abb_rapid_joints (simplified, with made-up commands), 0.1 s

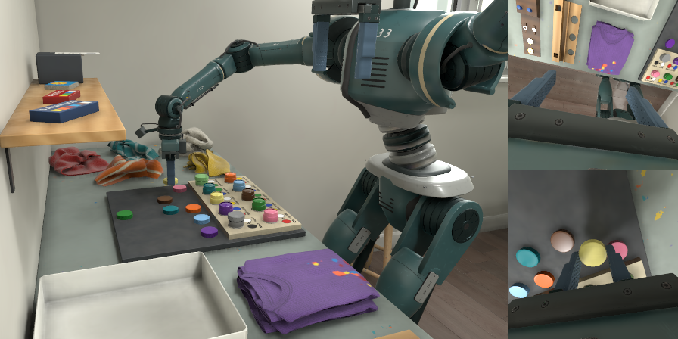R joints 82 54 -109 81 -91 64 -140, 494 -362 790, 1 -1 -100, -21 -98 1, 40. L joints -14 128 34 109 130 -91 36, 367 303 1161, 0 0 -100, 0 -100 0, 110. Torso joints 385. Base. Camera 739 903 1213, -35 -89 -30, -93 36 2
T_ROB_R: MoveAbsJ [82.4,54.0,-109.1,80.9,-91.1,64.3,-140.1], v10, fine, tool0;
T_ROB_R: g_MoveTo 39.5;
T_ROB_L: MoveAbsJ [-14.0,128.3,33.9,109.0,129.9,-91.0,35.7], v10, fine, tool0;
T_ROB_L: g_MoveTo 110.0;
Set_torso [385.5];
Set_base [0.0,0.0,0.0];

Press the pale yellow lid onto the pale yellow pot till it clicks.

T_ROB_R: MoveAbsJ [84.2,55.9,-109.6,92.8,-95.0,66.0,-129.5], v500, fine, tool0;
T_ROB_R: g_MoveTo 29.5;
Set_base [0.1,0.1,0.0];
